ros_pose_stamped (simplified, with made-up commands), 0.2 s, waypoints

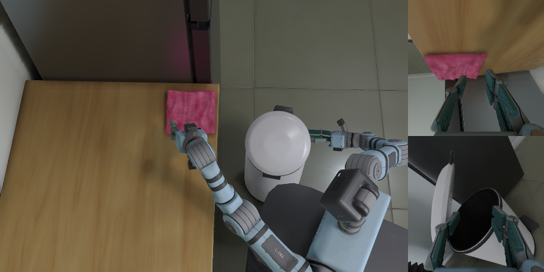R 266 -481 420, 93 19 -30, -7 -73 -68, 66. L 587 -44 995, 57 -49 -65, 76 62 20, 40. Camera 109 625 2555, 23 -39 -89, -89 -45 -4
right_pose: {position: {x: 0.2659, y: -0.4805, z: 0.4205}, orientation: {x: -0.772, y: 0.234, z: -0.520, w: 0.281}}
right_gripper: {position: 0.0660}
left_pose: {position: {x: 0.5873, y: -0.0440, z: 0.9954}, orientation: {x: 0.429, y: 0.801, z: -0.091, w: 0.407}}
left_gripper: {position: 0.0400}

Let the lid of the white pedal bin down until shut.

right_pose: {position: {x: 0.2551, y: -0.4774, z: 0.4084}, orientation: {x: -0.748, y: 0.332, z: -0.484, w: 0.308}}
right_gripper: {position: 0.0673}
left_pose: {position: {x: 0.5873, y: -0.0439, z: 0.9955}, orientation: {x: 0.429, y: 0.801, z: -0.091, w: 0.407}}
